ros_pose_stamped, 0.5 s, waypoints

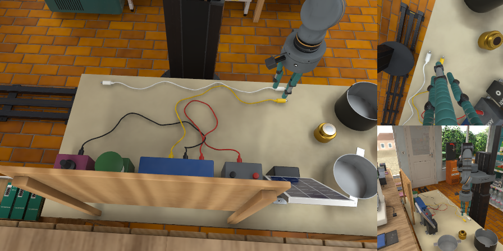R 341 375 78, -1 4 -100, 30 95 4, 36. Base. Camera 866 170 776, -43 -9 -90, -20 98 0
pose: {position: {x: 0.3408, y: 0.3749, z: 0.0784}, orientation: {x: -0.153, y: -0.988, z: -0.020, w: 0.008}}
gripper: {position: 0.0364}
base: {forward: 0.0000, left: 0.0000, turn_left: 0.000}

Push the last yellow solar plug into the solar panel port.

pose: {position: {x: 0.3405, y: 0.3748, z: 0.0226}, orientation: {x: -0.153, y: -0.988, z: -0.020, w: 0.008}}
base: {forward: 0.0000, left: 0.0002, turn_left: 0.000}
